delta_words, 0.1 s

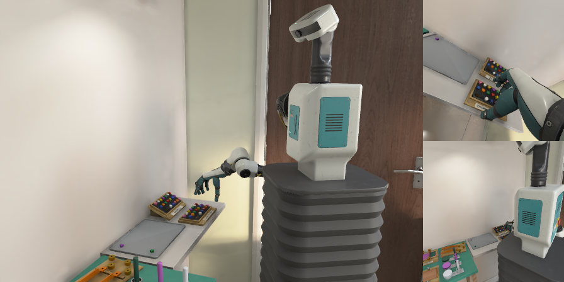R -22 499 1332, -21 98 -1, -91 -19 37, 76, tips 16 1 126, 19 97 127, 4 87 125, -13 76 122, -25 61 107. Base. Camera 1445, 0 19 98, 100 0 0

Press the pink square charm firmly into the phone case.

R right 0 open 20t499488498i502509497m500518499r500530500l498540497
